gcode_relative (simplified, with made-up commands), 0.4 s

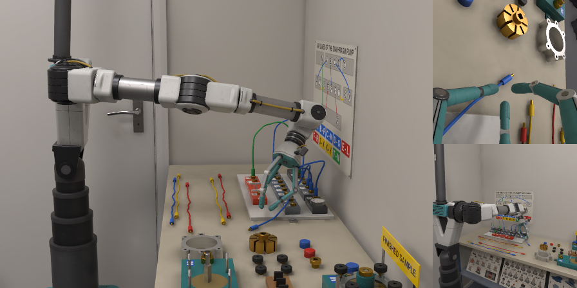R 617 -371 62, -47 -48 -74, -88 35 34, 22, tips 0 -18 199, 15 9 200, -15 9 200. Base. Camera 350 -1933 583, 8 97 -21, 100 -8 0

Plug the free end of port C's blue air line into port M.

G91 G1 X-17.8 Y-17.1 Z-22.1 A0.0 B-0.4 C-3.2 S22.5
